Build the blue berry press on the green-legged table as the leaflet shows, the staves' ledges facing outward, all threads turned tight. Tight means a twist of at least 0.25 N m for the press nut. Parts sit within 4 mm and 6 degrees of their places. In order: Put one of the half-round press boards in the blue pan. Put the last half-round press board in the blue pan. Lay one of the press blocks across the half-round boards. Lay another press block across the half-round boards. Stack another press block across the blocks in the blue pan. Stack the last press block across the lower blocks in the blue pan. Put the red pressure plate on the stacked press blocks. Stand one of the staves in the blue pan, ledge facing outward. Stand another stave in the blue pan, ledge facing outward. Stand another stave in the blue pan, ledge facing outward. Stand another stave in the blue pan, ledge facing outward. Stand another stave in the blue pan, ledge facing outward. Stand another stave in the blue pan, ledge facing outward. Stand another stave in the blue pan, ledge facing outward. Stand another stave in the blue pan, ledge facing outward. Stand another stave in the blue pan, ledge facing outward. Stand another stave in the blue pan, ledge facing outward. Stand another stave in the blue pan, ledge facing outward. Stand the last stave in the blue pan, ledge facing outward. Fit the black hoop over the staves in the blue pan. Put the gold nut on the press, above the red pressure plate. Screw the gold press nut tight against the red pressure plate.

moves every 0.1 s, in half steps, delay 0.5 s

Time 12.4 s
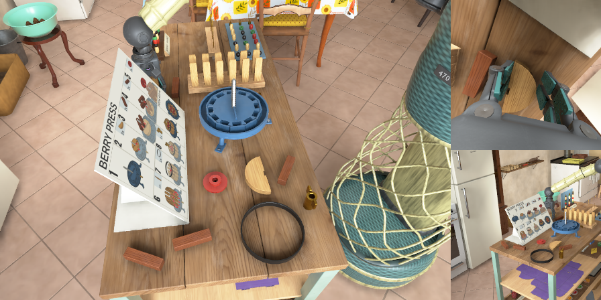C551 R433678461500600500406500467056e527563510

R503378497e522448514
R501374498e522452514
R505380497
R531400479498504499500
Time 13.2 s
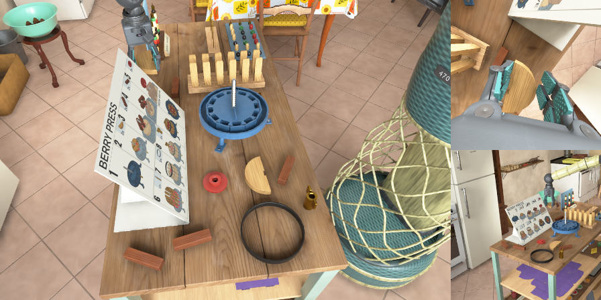C551 R433645460500600500406500467056e533548515

R595536431498510499500
R598534431500510497500
R599532427501510498500e504478483
R599534427500508500500
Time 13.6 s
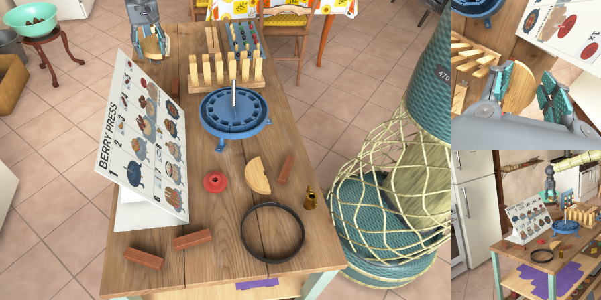C551 R444630453499600500404500471056e539537517

R595536431498508499500
R591532436498510499500e497480466
R583530439498508499500e494484466
R563526454498506499500e495490469
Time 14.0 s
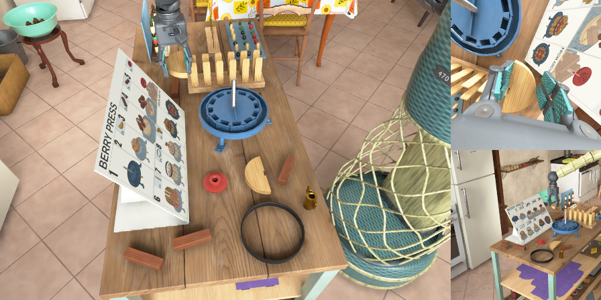C551 R464637438500600500402500478056e542531516

R540524471e494498476
R519522487e493506486
R505518497e492508494
R500510500e494506498
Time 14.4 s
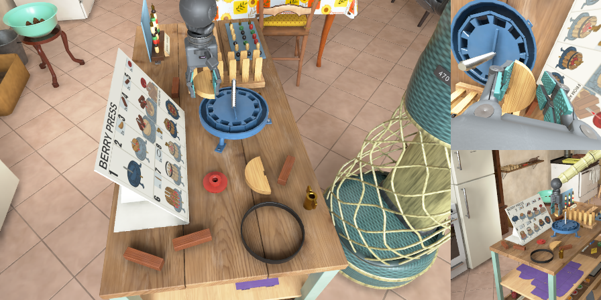C551 R485644423500600500401500485056e542527510

R498504499e497502497
Re500502497
R501500498
hold
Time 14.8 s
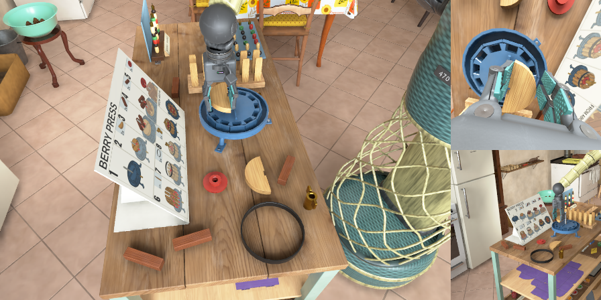C551 R494650416500600500401500488056e541525505

hold
R506506500
R511514499
R514522499501500498500
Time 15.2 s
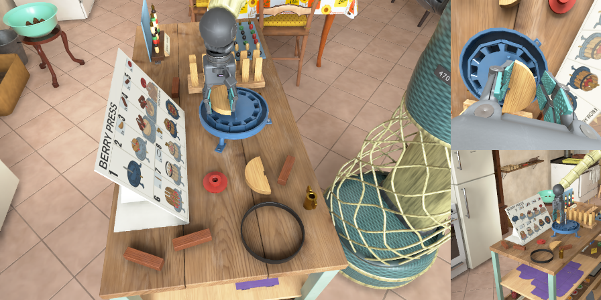C551 R494651416500600500401500488056e540526504

R514524499
R510520501
R506514500500500500510
R503508500500500500507
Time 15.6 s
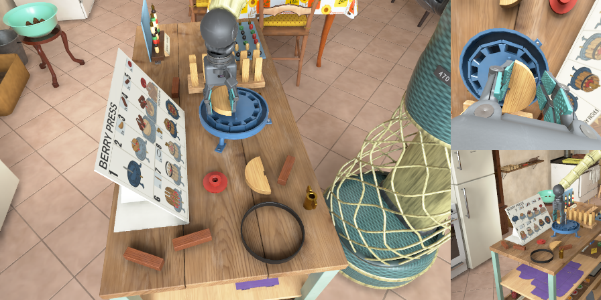C551 R495652416500600500401500488056e540526504

hold
hold
hold
hold
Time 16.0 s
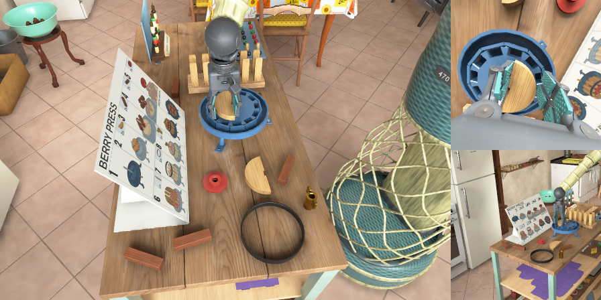C551 R497657416501600500401501488056e539527503

R500484497e503498505
R501470490e506490502
R510466469e505484485
R521476447502498501500e497484463
R535502422502496501500e488492434
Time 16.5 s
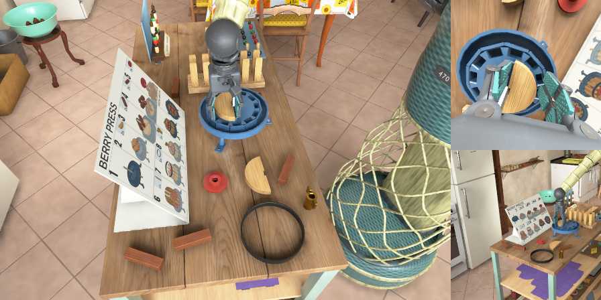C551 R497658416501600500401501488063e539528502

R545526404500496500500e479500411
R550538395e476506398
R548538397499498502513e480510397
R550540395499496502500e483514396
